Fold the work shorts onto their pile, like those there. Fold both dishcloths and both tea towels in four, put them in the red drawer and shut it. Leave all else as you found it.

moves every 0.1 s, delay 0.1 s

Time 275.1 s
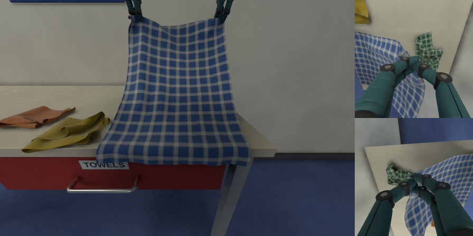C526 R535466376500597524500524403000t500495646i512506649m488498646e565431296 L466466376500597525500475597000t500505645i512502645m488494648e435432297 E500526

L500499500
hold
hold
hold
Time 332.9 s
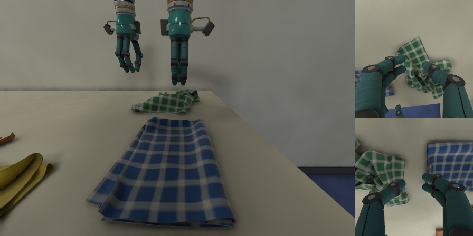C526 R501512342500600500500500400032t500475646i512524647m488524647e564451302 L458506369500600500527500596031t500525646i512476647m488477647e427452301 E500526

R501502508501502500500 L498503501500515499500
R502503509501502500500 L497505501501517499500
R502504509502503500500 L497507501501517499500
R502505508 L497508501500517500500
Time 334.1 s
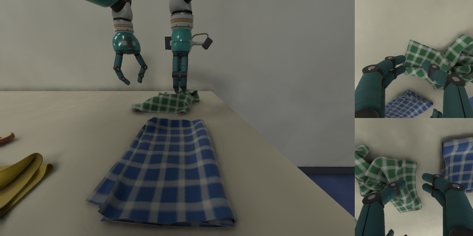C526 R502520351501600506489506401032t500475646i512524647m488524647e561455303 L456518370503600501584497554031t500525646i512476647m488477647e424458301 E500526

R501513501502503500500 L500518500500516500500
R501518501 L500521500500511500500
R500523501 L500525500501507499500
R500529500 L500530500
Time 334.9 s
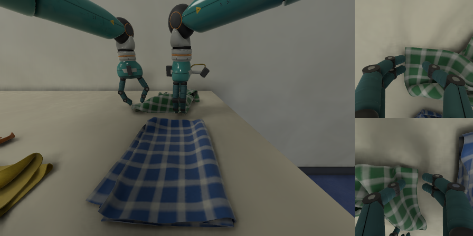C526 R503539351501600508487508401032t500475646i512524647m488524647e561466303 L455539370504600501595496531031t500525646i512476647m488477647e424470301 E500526

hold
hold
Lm500499500
R500500501t500506500i500495500m500494500 L501501501t500494500i500505500m500505500
R500500503 L502501501
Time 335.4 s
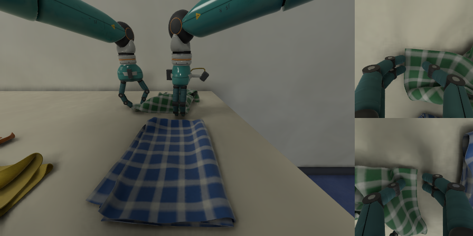C526 R503540352501600508487508401032t500475646i512524647m488524647e561466304 L456540371504600502595496531031t500525646i512476647m488477647e424470302 E500526

R500501504t500506500i500495500m500494500 L504501501t500494500i500505500
R500501503t500506500i500495500m500494500 L504501501t500494500i500505500m500505500
R501500503t500506500i500495500m500494500 L504500502t500494500i500505500m500505500
R501500504t500506500i500495500m500494500 L504500502t500494500i500505500m500505500
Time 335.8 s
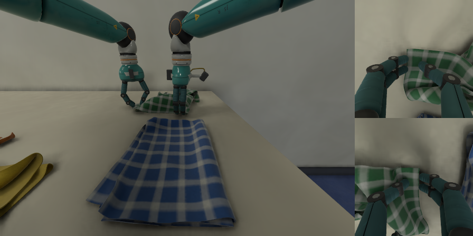C526 R503540353501600508486508401016t500483646i512517647m488516647e560467304 L457540371504600501595496531017t500517646i512483647m488482647e426471302 E500526

R500500504t500506500i500495500m500494500 L503500501500500500500t500494500i500505500m500505500
R500500503t500506500i500495500m500494500 L503500501t500494500i500505500m500505500
R501500503t500506500i500494500m500494500 L503501501t500494500i500505500m500505500
R501501503t500506499i500494499m500493499 L503501501t500494500i500505500m500505500
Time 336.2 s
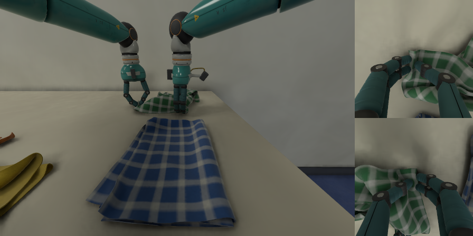C526 R503540355501600508486508401003t500490646i512512647m488509647e559467304 L459540371504600501595496531002t500508646i512489647m488488647e428471302 E500526

R500501503t500507499i500493499m500493499 L502501501t500494500i500505500m500505500
Rt500507499i500493499m500493499 L502501501t500494500i500506500m500506500
Rt500501499 L501501501t500497499i500506499m500506499
Ri500495500m500497499 Li500508499m500508499
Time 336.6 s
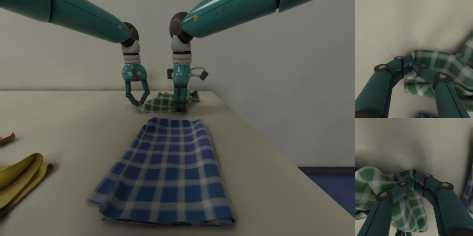C526 R503540355501600508487508401000t500492647i512507647m488506648e558467304 L459540372504600502595496531000t500506647i512491648m488491648e429471302 E500526

Ri500494500 Lt500498498i500504499m500508499
Ri500494500 Lm500508499
R500502501t500505498i500498498m500495498 Lt500491496i500506497m500505497
Rt500509496i500496497m500493497 Lt500487495i500508496m500507496
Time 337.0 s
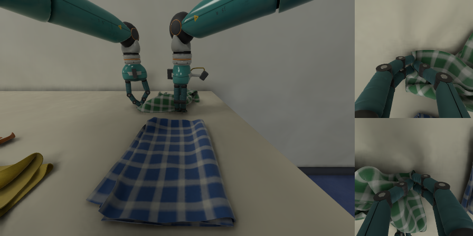C526 R503540355501600508487508401000t500491646i512504648m488504647e558467304 L459540372504600501595496531000t500508647i512493648m488494648e429471302 E500526

Rt500513495i500493496m500490496 Lt500485493i500510495m500509495
hold
Rt500512495
R500501500 L500500500
R500494500499500500500 L499494499499498501500
R501486500497500500500 L499486499499495502500
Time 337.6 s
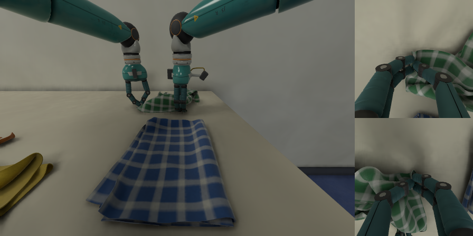C526 R503540355501600507487508401000t500492646i512505647m488505648e558467304 L459540372504600501595496532000t500506647i512493647m488494648e429471302 E500526

R501478500495499501500 L498478498500492502500
R501474500495498501500 L497474496500489502500
R501475500497498500500 L495476495500487502500
R502478499500498500500 L495479494501485500500
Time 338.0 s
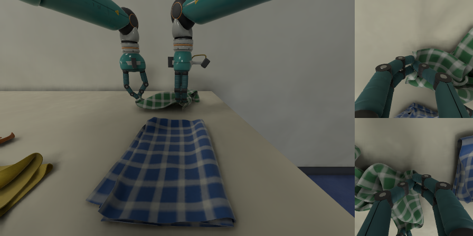C526 R503529355500600501489501401000t500492646i512505647m488504648e557462304 L458529370500600501588499547000t500506647i512493647m488494648e426464302 E500526

R503482498502498500500 L495482493502485499500
R502483499503498500500 L494482492502485499500
R502484499 L493484491502484499500
R502484499502499500500 L493485491502484499500
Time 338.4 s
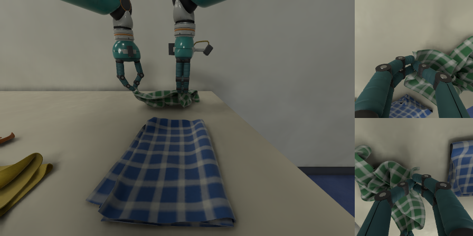C526 R505521355500600504491504400000t500492646i512505647m488504648e561457303 L455521367501600505574496567000t500506647i512493647m488494648e416459300 E500526

R502485498502498500500 L493485491502485500500
R502485498502498500500 L494484491502485500500
R502484499502498500500 L495484491502485499500
R502483499502498499500 L495483491502485498500
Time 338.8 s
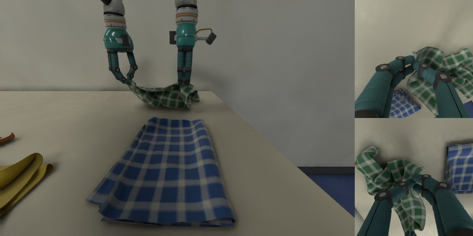C526 R505515354500600507494507400000t500492646i512505647m488504648e563454303 L453515363500600508559494580000t500506647i512493647m488494648e411455297 E500526

R502483499503499499500 L494483491502484498500
R502482499503499500500 L494482491502484498500
R502482499502498500500 L495482492502485498500
R502482499502498500500 L496482492502485498500e490487492
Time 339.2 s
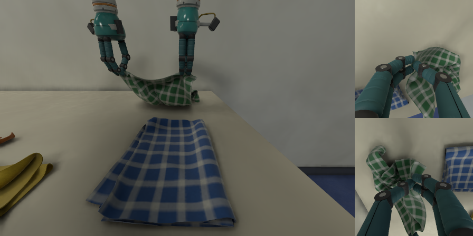C526 R506506354500599512496512401000t500492646i512505647m488504648e565449302 L450506359500599512535489593000t500506647i512493647m488494648e403450293 E500526

R501483498503499500500 L496483491502485498500
R501482498503499500500 L496482491502485498500
R502481499502498500500 L496482491502485498500
R502482499502498499500 L496482492503485498500
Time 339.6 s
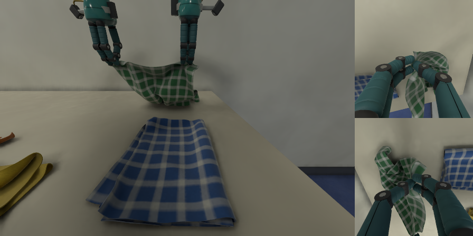C526 R507499353500599515498515401000t500492646i512505647m488504648e567445301 L448499356500599515515485598000t500506647i512493647m488494648e400445290 E500526

R501487499502499499500 L497487494502489498500
R501492499 L498491496501493499500
R501496500 L499495498
L500498500500499500500
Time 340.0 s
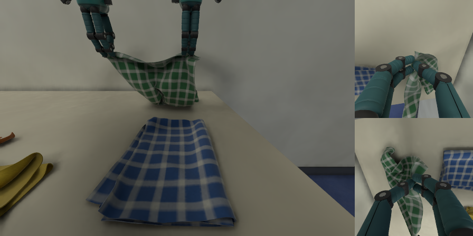C526 R507493353500598517500517402000t500492646i512505647m488504648e568442300 L447493353500598518500482598000t500506647i512493647m488494648e397442287 E500526

hold
hold
hold
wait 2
R502492500502500500500 L502493500501500500500
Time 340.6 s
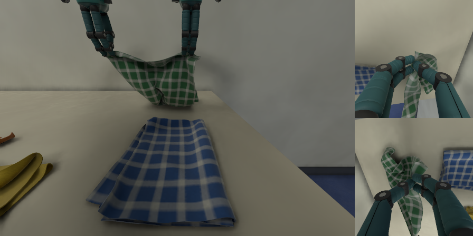C526 R507493353500598517500517402000t500492646i512505647m488504648e568442300 L447493353500598518500482598000t500506647i512493647m488494648e397442287 E500526

R505482500503500500500 L504483500502500500500
R508472499504500500500 L506472499504500500500
R510466499504500500500 L507465499505500500500
R511462499505500500500e509479491 L508463499505500500500e503492498
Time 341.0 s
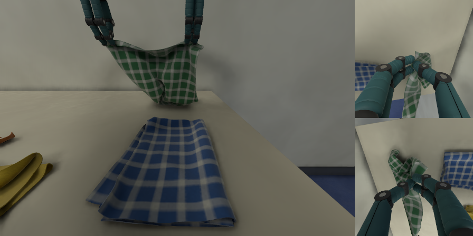C526 R510484353500597522500522403000t500492646i512505647m488504648e570438299 L449484353500598522500478598000t500506647i512493647m488494648e398439287 E500526

R510463499505500500500e508479490 L508462499505500500500e507482497
R510464500505500500500 L508464500505500500500
R511463499505500500500 L508462499505500500500
R511462499505500500500 L509462499505500500500
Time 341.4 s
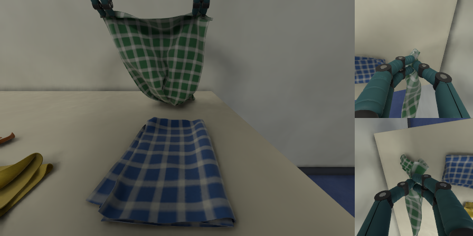C526 R515465353500595531500531405000t500492646i512505647m488504648e574428294 L453465353500595531500469595000t500506647i512493647m488494648e401431285 E500526

R511463499505500500500 L509463499505500500500
R511463499505500500500 L509463499505500500500
R510463498506500500500 L508463499506500500500
R510462498506500499500 L508462498506500500500
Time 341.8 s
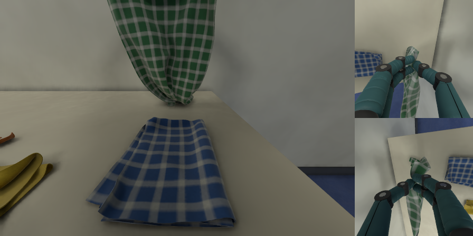C526 R519451353500593537500537407000t500492646i512505647m488504648e576423291 L457451353500593537500463593000t500506647i512493647m488494648e405426285 E500526

R510462498506500499500 L509462498506500501500
R510462498505500500500 L508462498506500500500
R510462498505500500500 L508462498505500500500
R509463498505500500500 L508463498505499500500
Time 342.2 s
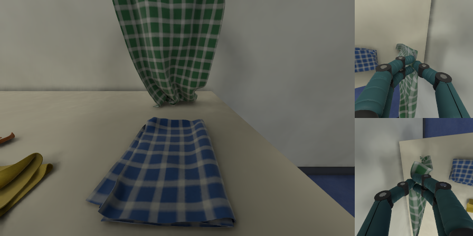C526 R524433352500589545500545411000t500492646i512505647m488504648e576417286 L460434352500589545500455589000t500506647i512493647m488494648e410419283 E500526

R509463498506500500500 L508463498505500500500
R509463498506500500500 L508462497505500500500
R508464497505500500500 L507464497505500500500
R505472498504500500500 L505472498505500500500
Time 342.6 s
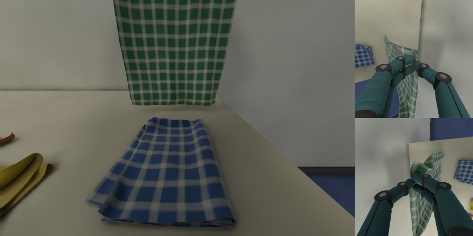C526 R528415351500585553500553415000t500492646i512505647m488504648e574409281 L464415351500585552500448585000t500506647i512493647m488494648e420410280 E500526

R503482499 L503482499
R501491500501500499500 L502491500
hold
hold
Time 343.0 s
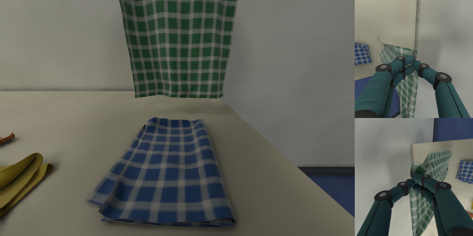C526 R529410351500584555501555416000t500492646i512505647m488504648e572407280 L465410351500584554500446584000t500506647i512493647m488494648e422408279 E500526

hold
hold
hold
hold
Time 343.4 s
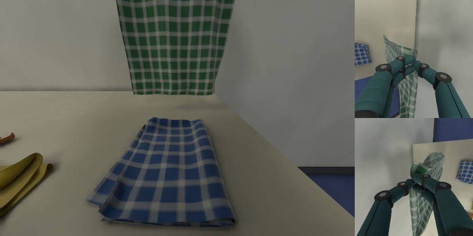C526 R529410351500584555500555416000t500492646i512505647m488504648e572407280 L465410351500584555500445584000t500506647i512493647m488494648e422408279 E500526

hold
hold
hold
hold
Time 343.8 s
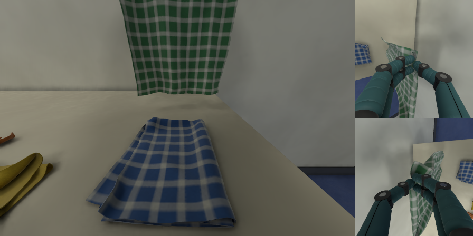C526 R529410351500584555500555416000t500492646i512505647m488504648e572407280 L465410351500584555500445584000t500506647i512493647m488494648e422408279 E500526

hold
hold
hold
hold
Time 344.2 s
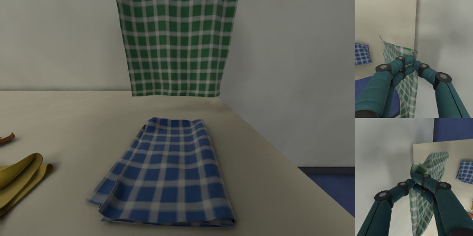C526 R529410351500584555500555416000t500492646i512505647m488504648e572407280 L465410351500584554500446584000t500506647i512493647m488494648e422408279 E500526

hold
hold
hold
hold
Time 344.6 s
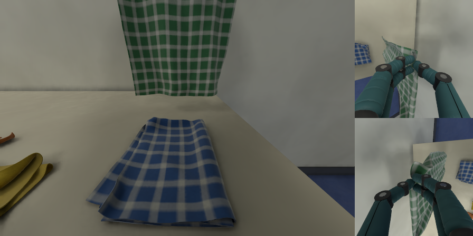C526 R529410351500584555500555416000t500492646i512505647m488504648e572407280 L465410351500584554500446584000t500506647i512493647m488494648e422408279 E500526

hold
hold
hold
hold
